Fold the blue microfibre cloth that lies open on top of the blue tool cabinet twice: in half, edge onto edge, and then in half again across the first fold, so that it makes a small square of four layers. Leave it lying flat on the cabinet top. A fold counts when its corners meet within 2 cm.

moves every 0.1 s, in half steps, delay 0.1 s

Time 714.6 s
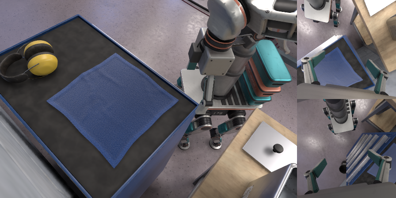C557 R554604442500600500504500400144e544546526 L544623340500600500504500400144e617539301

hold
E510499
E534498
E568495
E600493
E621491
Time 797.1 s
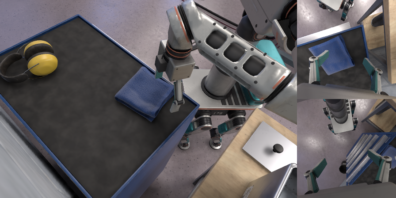C557 R554604442500600500504500400144e544546526 L527639348500600500526500403134e591578295

L500488500500594500500
L499490502500594500500
L499492502500594500500
L498492503500588500500
L499494502500564500500
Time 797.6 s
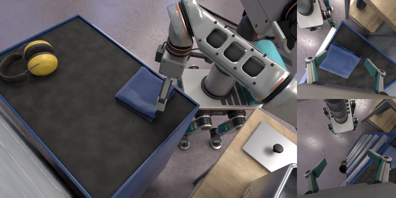C557 R554604443500600500504500400144e544546526 L526637348500600500468500405134e591580294

hold
hold
hold
hold
hold
L501530498
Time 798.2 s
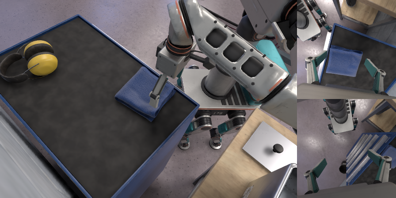C557 R554604443500600500504500400144e544546526 L526637348500600500443500418134e590581295

L501560498
L504586498
L504592498
L503582500
L503564500
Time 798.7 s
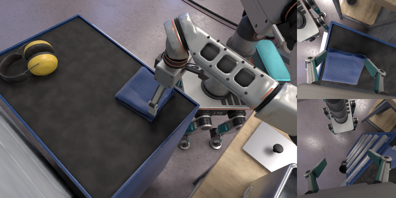C557 R554604442500600500504500400144e544546526 L527648348500600500443500418134e591585294

L500540500
hold
hold
hold
hold
L502478501
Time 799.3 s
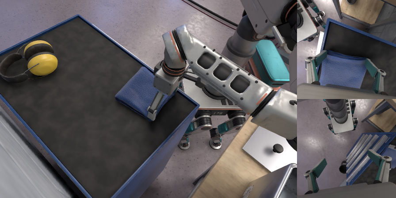C557 R554604443500600500504500400144e544546526 L527656348500600500443500418135e591589294

L502452501500500500509
L502418501
L503398502
L504384505
L504382508
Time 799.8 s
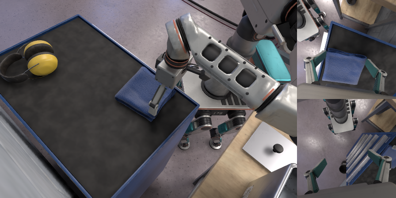C557 R554604442500600500504500400144e544546526 L527648348500600500443500418138e592585294

L504394508
L505410506
L504442505
L502470501
L500490500
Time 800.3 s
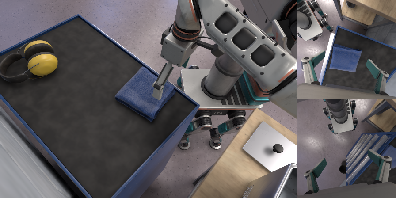C557 R554604443500600500504500400144e544546526 L528625350499600500443500418144e591576295

hold
hold
hold
hold
hold
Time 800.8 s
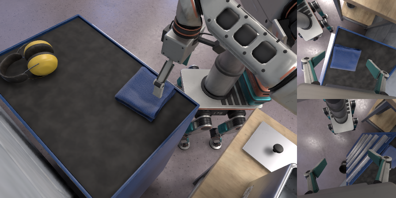C557 R554604443500600500504500400144e544546526 L528624350500600500443500418144e590576295

hold
hold
hold
hold
hold
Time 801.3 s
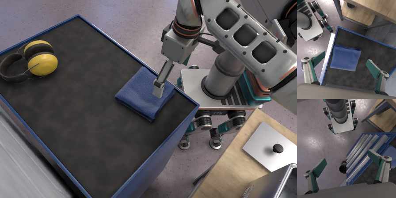C557 R554604443500600500504500400144e544546526 L528624350500600500443500418144e590576295

done
